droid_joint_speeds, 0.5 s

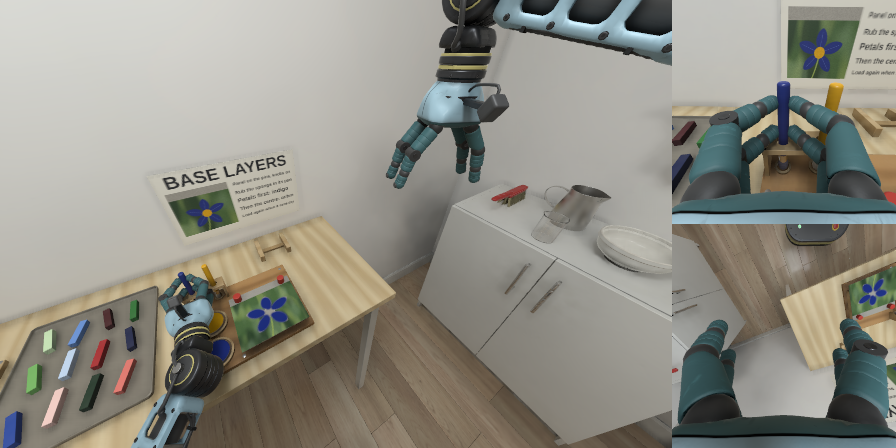R joints 151 33 -130 77 -44 102 121, 465 -232 387, 0 0 -100, 0 100 0, 112, tips 19 -66 131, 19 66 131, -19 66 131, -19 -66 131. L joints -11 16 -14 119 -63 -44 161, 537 290 98, 92 38 0, 38 -92 0, 7, tips 18 11 131, 19 -12 131, -19 -12 130, -19 11 130. Torso joints 633. Base. Camera 139 -14 547, 79 -12 -60, -16 -99 0

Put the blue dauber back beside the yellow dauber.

[0.00, 0.00, 0.00, 0.00, 0.00, 0.00, 0.00, 0.00, 0.000, 0.000, 0.000, 0.000, 0.000, 0.000, 0.000, 0.000, 0.000, 0.000, 0.000, 0.000, 0.00, 0.00, 0.00, 0.00, 0.00, 0.00, 0.00, 0.82, -0.001, 0.044, 0.013, -0.002, -0.060, 0.023, -0.002, -0.057, 0.021, -0.002, 0.059, 0.024, 0.000, 0.000, 0.000, 0.000]
